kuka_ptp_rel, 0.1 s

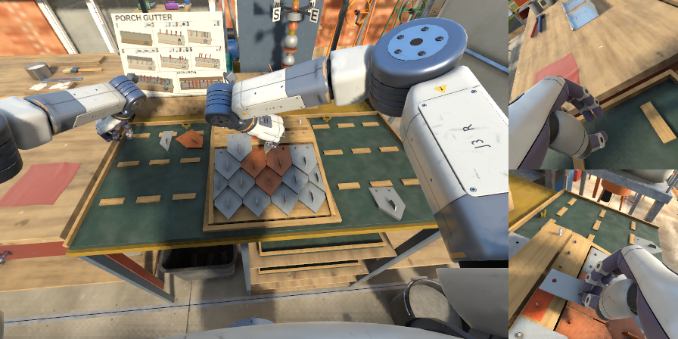R joints 105 7 -116 85 -101 104 -9, 599 -88 150, 37 -8 -93, -2 -100 8, 0, tips 15 40 124, 24 54 125, 6 54 125, -10 43 56, -22 42 51. L joints 94 31 -115 54 -115 82 -57, 719 407 90, 19 5 -98, 0 -100 -5, 20, tips 15 -29 124, 24 -64 125, 6 -64 125, -10 -40 66, -21 -39 60. Torso joints 730. Base. Camera 127 -6 558, 65 -5 -76, -8 -100 0

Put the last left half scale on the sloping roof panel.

R: PTP_REL {A1 -1.78, A2 -3.22, A3 2.26, A4 -3.71, A5 -1.37, A6 1.99, A7 -0.55}
L: PTP_REL {A1 0.04, A2 0.03, A3 0.00, A4 0.07, A5 0.00, A6 0.03, A7 0.02}
L: GRIP(20.7)
